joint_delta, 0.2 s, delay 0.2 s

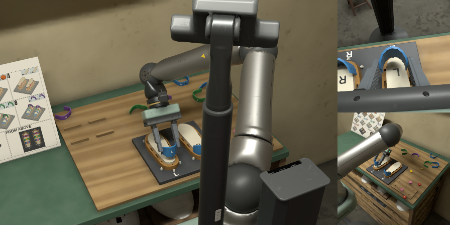R joints 42 59 63 103 149 -90 -139, 412 22 91, -67 6 -74, 7 100 2, 46. Torso joints 542. Base. Camera -688 532 1141, 72 -33 -61, -43 -91 -1

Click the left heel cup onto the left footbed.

R486520492498494487488490 B500500500
